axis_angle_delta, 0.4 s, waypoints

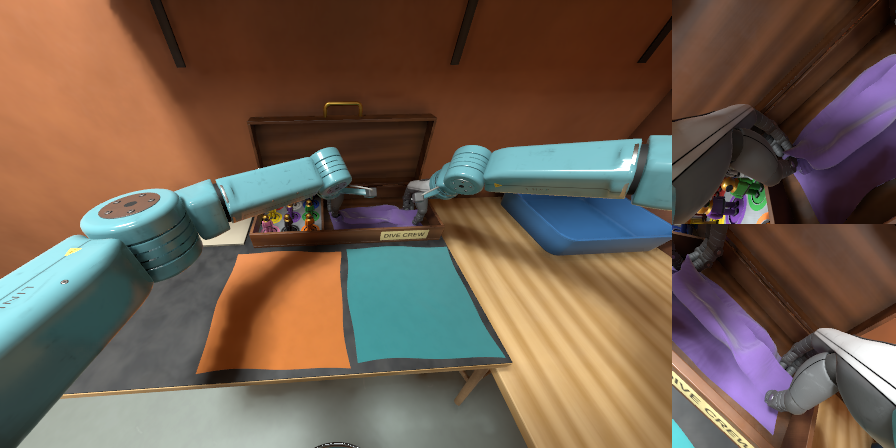R 642 -238 24, 0 0 -100, 99 11 0, 30, tips 15 24 124, 21 68 125, 4 70 125. L 666 -23 23, 3 1 -100, -100 -1 -3, 9, tips 16 -39 121, 21 -60 123, 5 -65 124. Base. Head -3 43. Camera 184 -4 427, 73 -4 -68, -5 -100 0

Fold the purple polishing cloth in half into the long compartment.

right position: -0.2 0.0 0.0; gripper: 2.1; thumb: 0.0 0.3 0.0; index: 0.0 -0.3 0.0; middle: -0.1 -0.2 0.0
left position: -0.2 0.0 0.0; gripper: 0.0; thumb: 0.0 -0.5 -0.1; index: 0.0 0.5 -0.1; middle: 0.0 0.5 -0.1
base: 0.0 0.0 0.0
head: 0.0 -0.1
